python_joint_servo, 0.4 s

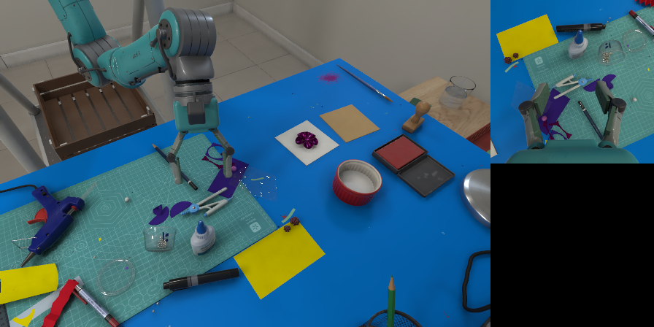R joints -16 16 108 -21 -96 29, 915 94 88, 51 -22 -83, -36 -93 3, 75. Camera 1226 -34 510, -53 37 -76, 55 84 3
arm.servo_j([-0.287, 0.285, 1.883, -0.371, -1.679, 0.508])
arm.gripper.move(0.075)

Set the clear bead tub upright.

arm.servo_j([-0.169, 0.203, 1.927, -0.415, -1.497, 0.525])
